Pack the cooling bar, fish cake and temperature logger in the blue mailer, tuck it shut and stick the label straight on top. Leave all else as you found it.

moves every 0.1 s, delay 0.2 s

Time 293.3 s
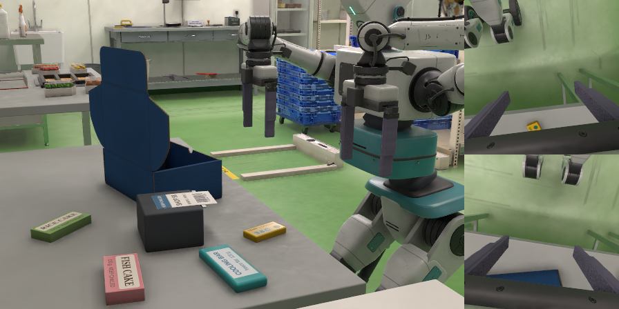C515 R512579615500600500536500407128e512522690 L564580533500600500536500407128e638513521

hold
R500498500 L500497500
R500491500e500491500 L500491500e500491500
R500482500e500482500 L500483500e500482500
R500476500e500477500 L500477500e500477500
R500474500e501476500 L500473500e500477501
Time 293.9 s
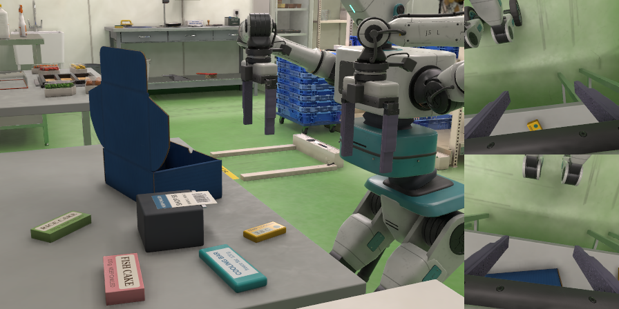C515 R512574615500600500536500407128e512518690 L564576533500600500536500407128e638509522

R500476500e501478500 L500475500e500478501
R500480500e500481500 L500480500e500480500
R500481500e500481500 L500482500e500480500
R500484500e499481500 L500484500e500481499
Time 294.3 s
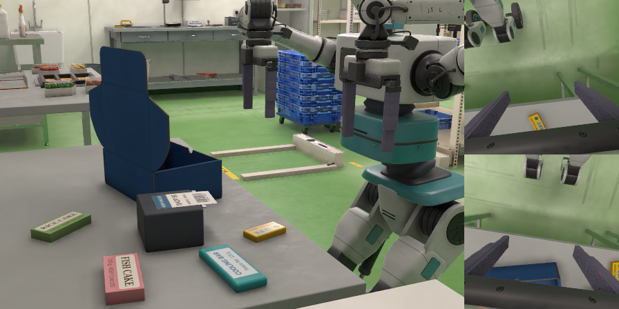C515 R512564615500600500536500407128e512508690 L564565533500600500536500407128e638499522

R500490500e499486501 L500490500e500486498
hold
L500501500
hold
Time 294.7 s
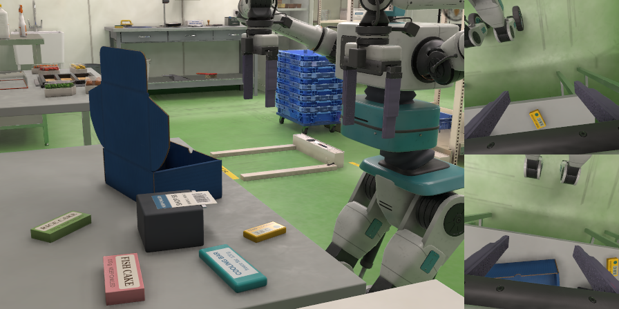C515 R512559615500600500536500407128e512502690 L564561533500600500536500407128e638493521

hold
hold
R500500500 B504500499
B513500496
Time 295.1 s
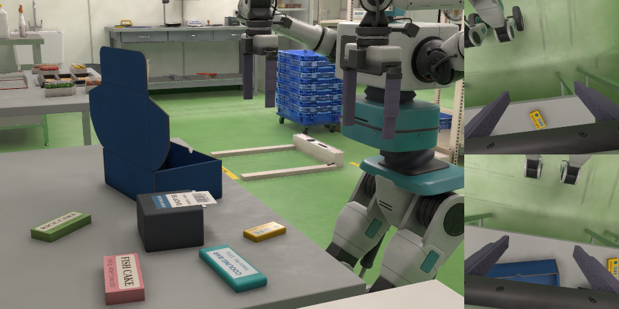C515 R512560615500600500536500407128e512502690 L564561533500600500536500407128e638493521

B527500492
B540500489
B550499486
B557499484
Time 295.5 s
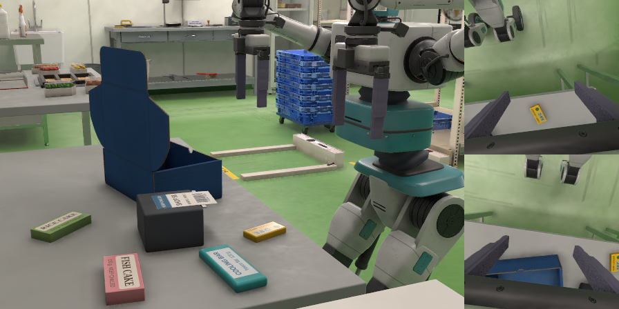C515 R502559614500600500534500406128e503502688 L552560530500600500534500406128e626494517

B561499483
B562499483
B560499483
B555499484
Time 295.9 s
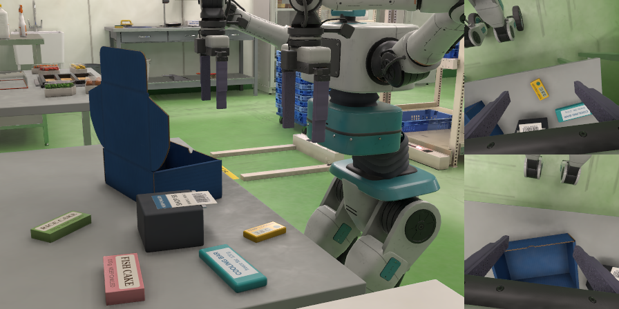C515 R475560611500600500529500404128e481502685 L521561525500600500530500404128e594493508

B548499486
B538500489
B525500493
B511500497
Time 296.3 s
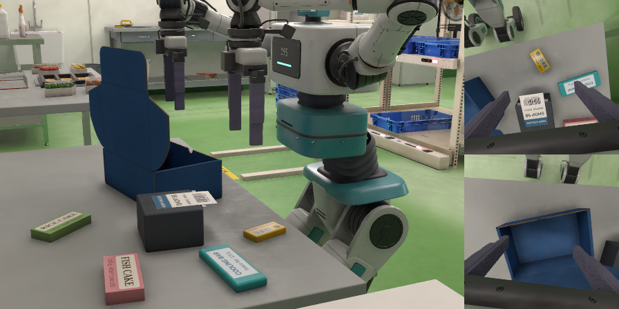C515 R453560610500600500525500403128e462502684 L495561522500600500525500403128e568493502

hold
hold
hold
hold
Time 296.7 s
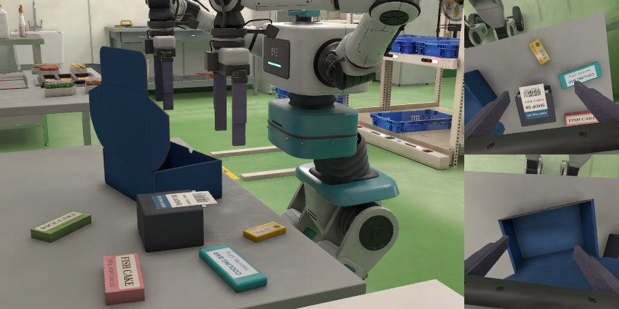C515 R451559609500600500524500403128e460502683 L493561521500600500525500403128e565493501

hold
hold
R498503514 L509494492497505498500
R496506529 L520488482493511496495
R494509545 L532482473490517494500
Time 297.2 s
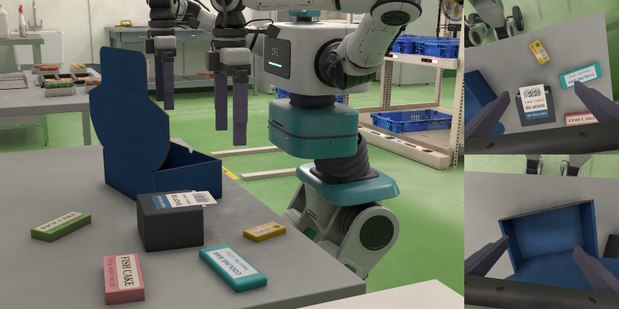C515 R451560609500600500524500403128e460502683 L492561521500600500525500403128e565493501

R493511553 L539480466489521492491e525510498
R494510549 L542484463492522491500e530510500
R495508538 L541491463496522491500e531510502
R497505524 L531499471499518493500e526508503
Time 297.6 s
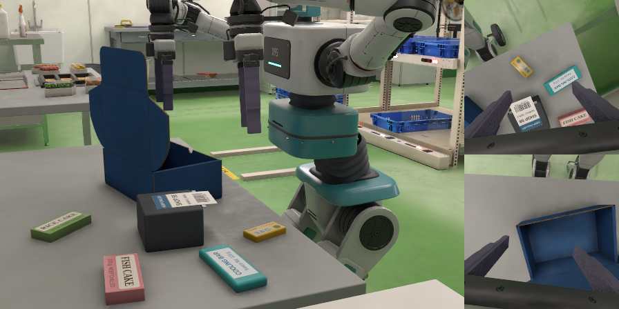C515 R448564630500600499524499403128e461507706 L507553508507599485497485401119e576498500

R498503517 L520504480501513496496e518507503
R497505524 L512507486502510497500e513503503
R495507535 L508510488503510498496e511499504
R495508539 L504521485506515500500e513502504
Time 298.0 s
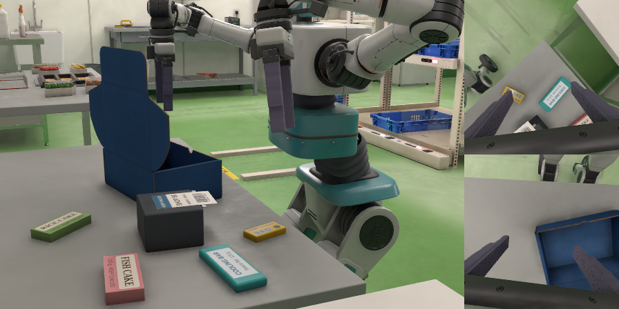C515 R447566641500600499525499403128e463509716 L518553497510598483472486405115e585502501

R495507535 L500534480510520501496e511513499
R497505524 L491545480511523502500e502523492
R498503517 L480550483510525504496
R496505524 L470549488508525504500
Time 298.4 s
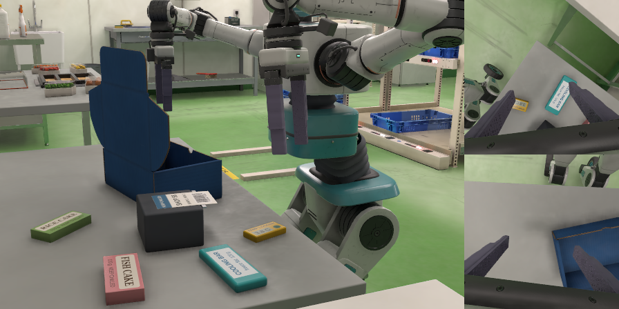C515 R445569656500600499524499403128e469513728 L519564490506600493449497414107e589507500

R495508536 L464545491505523503500
R493510546 L461541493502521502500
R493510551 L460535494499520502496e460569491
R494509543 L465525496498516502500e464551498
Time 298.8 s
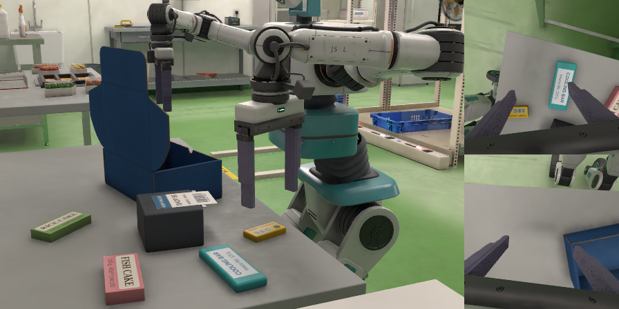C515 R444572669500600499524500403128e476518738 L506585485501600503422503438103e577529493

R496506531 L473515498497512501500e472530501
R498503517 L486508499497506500500
L495502499
L499500500
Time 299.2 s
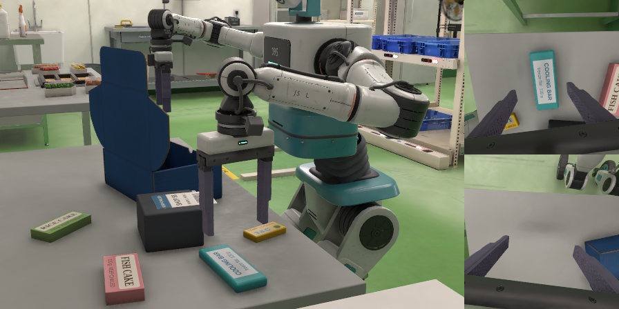C515 R442575685500600499524499403128e484521747 L493595484500600501410501456099e565545493

hold
L500501500500500500497
L500511500
L500525500
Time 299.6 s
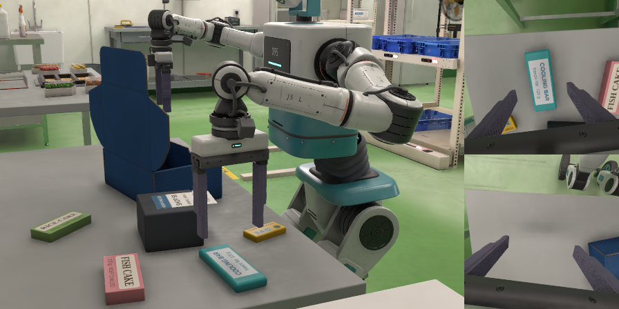C515 R442575686500600500524500403128e484521747 L492595483500600500410500456099e565545493

L500534500500500501492
L500536500500500501483
L500529500
L500520501
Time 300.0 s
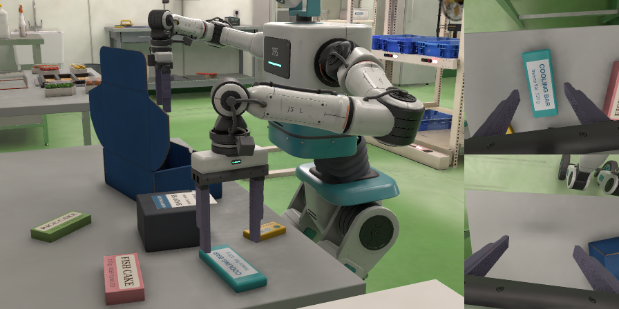C515 R442575686500600500524500403128e484521747 L492604483500600500410500456088e566546493

L500510501
L500503500
hold
L500500500500500500479
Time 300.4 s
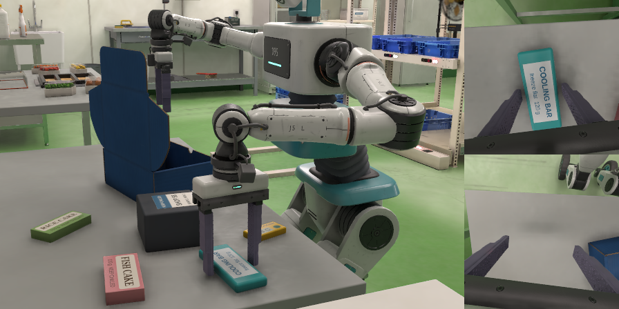C515 R442575686500600500524500403128e484521747 L492614484500600500410500457079e567548494

L500500500
hold
hold
hold
hold
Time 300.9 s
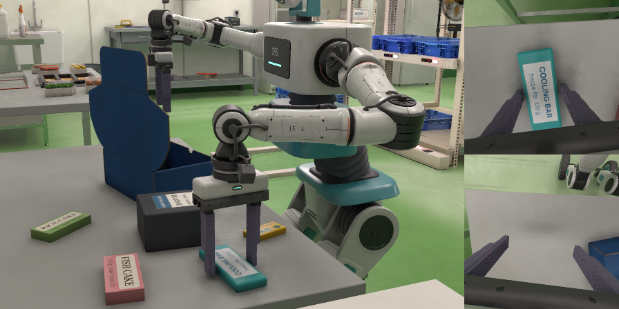C515 R442575686500600500524500403128e484521747 L492614484500600500410500457063e567548494

hold
L500500500500500500494
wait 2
L500485500
L500470502
L502456509502500501500
L503450519504500502500
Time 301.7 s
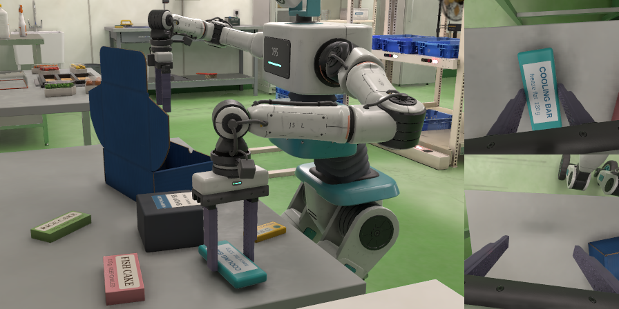C515 R442575686500600500524500403128e484521747 L492609483500600500410500456062e567547494

L503448531506499505500
L504452541508499507500
L503459549509498508500
L500465554509497509500
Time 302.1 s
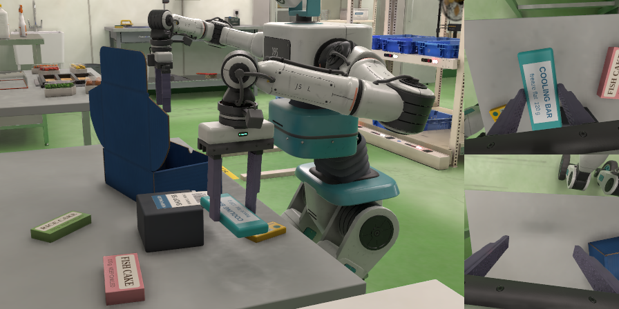C515 R442575686500600500524500403128e484521746 L494586496492599507410497456062e572537493

L498473552509497508500
L498481545508497507500
L497489531506498504500e506492502
L497494520504498502500e498506499
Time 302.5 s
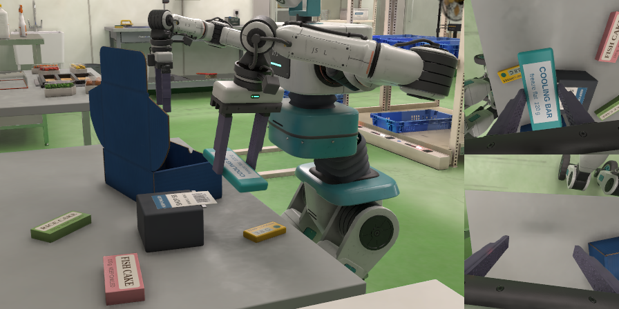C515 R442575686500600500524500403128e484521746 L494574518481597518413492451062e580523494

L495496523504498501500e489520496
L493496532504497501500e476536495
L488498544504497500500e455555495
L484500552504497498500e438551500
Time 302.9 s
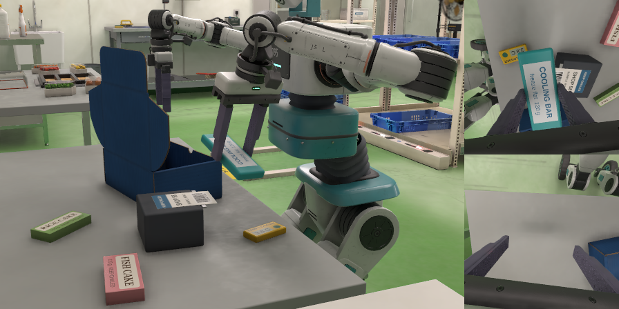C515 R442575686500600500524500403128e484521746 L493572527478595522415492448062e578527493

L479501556503498497500e432536505
L477503559502498497500e434519509
L476505559501498498500e436506514
L474506558501499498500e439496518
